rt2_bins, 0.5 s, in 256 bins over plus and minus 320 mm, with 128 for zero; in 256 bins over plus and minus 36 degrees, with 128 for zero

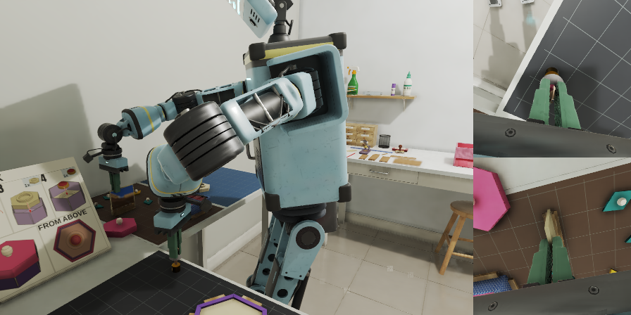R 581 -110 100, 0 1 -100, 80 -60 0, 4. L 307 255 57, 1 1 -100, 32 95 1, 8. Base. Camera 168 977 493, -3 -97 -25, -100 3 -1

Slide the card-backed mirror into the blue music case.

0 128 120 150 128 128 128 255 129 122 150 128 128 150 255 128 128 128
